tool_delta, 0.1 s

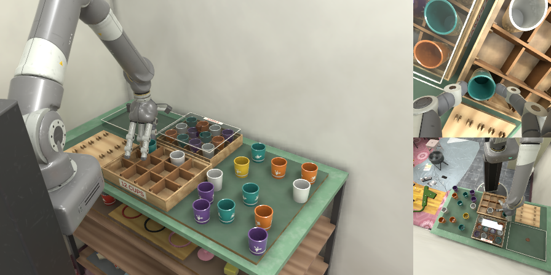R -252 748 1210, 0 100 -1, -23 -1 -97, 48, tips 0 -38 176, 30 126 155, 0 33 178, -30 127 155. Base. Camera 835, -2 52 85, 100 5 0

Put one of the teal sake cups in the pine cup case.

R500500500500500500486t500501500i500500500m500499500r500500500 B500500500
